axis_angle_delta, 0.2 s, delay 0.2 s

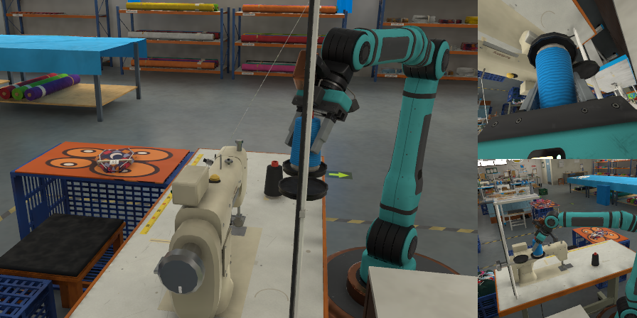R 635 146 347, 57 9 -82, -16 99 0, 56. Camera 1287 816 640, -55 -76 -33, -81 58 1

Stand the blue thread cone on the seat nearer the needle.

position: 0.0 0.0 0.0; rotation: -0.30 0.96 -0.02 0.1; gripper: 11.0
